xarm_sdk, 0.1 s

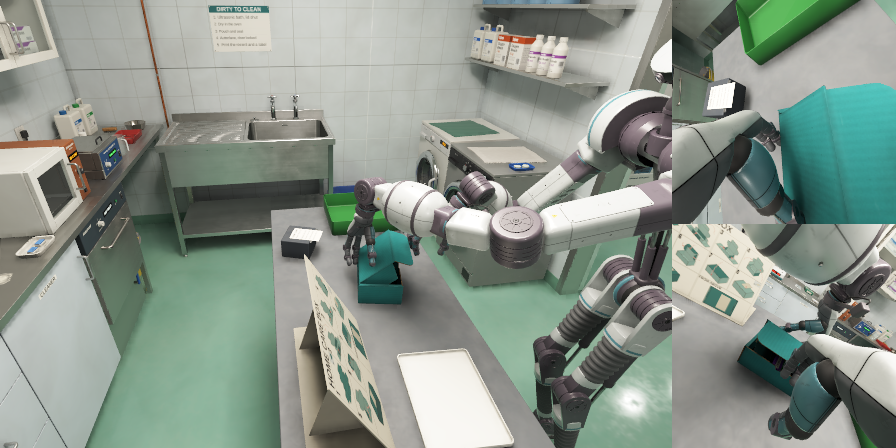R 604 -32 136, 6 1 -100, 99 9 6, 60, tips 21 17 153, 30 99 155, 6 95 154. L 823 -6 97, -11 51 -85, -51 70 49, 107, tips 19 6 153, 30 -121 154, 6 -121 154. Base. Camera 823 1061 843, 7 -87 -50, -100 -9 1
right.set_servo_cartesian([604.4, -32.0, 136.2, 176.6, -0.2, 95.2])
right.set_gripper_position(426)
right.move_thumb(20.9, 16.6, 153.2)
right.move_index(29.6, 98.6, 154.7)
right.move_middle(6.0, 94.8, 154.4)
left.set_servo_cartesian([823.4, -5.6, 96.5, 150.0, 10.8, -150.0])
left.set_gripper_position(763)
left.move_thumb(19.3, 6.0, 153.1)
left.move_index(29.7, -121.0, 154.4)
left.move_middle(5.6, -121.3, 154.0)
base.move(0.0, 0.0, 0.0)

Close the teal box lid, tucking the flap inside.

right.set_servo_cartesian([615.2, -32.4, 122.3, 174.1, -0.3, 95.2])
right.set_gripper_position(447)
right.move_thumb(21.1, 16.3, 154.0)
right.move_index(29.6, 98.1, 154.7)
right.move_middle(6.0, 100.8, 154.4)
left.set_servo_cartesian([822.2, -6.3, 94.8, 150.5, 10.8, -149.9])
left.set_gripper_position(743)
left.move_thumb(23.5, 4.0, 153.9)
left.move_index(30.1, -120.5, 154.1)
left.move_middle(5.6, -121.5, 154.0)
base.move(0.0, -0.1, 0.0)
